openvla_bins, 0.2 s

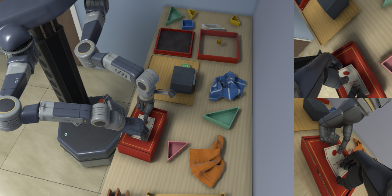R -48 152 1100, 5 59 81, 98 -16 6, 29, tips 15 25 124, 21 68 125, 4 69 125, -13 70 122, -27 72 110. L -5 92 1128, -18 92 34, -14 32 -94, 7, tips 15 -32 125, 15 -65 126, 6 -43 72, -10 -41 66, -22 -39 59. Base. Camera 1863, -3 -59 -81

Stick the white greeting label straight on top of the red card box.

128 128 128 128 128 128 89 128 128 128 128 129 128 128 128 128 128 128 128 128 128 128 128 128 128 128 128 128 17 128 128 128 128 129 128 128 128 129 128 128 128 128 128 128 128 128 128
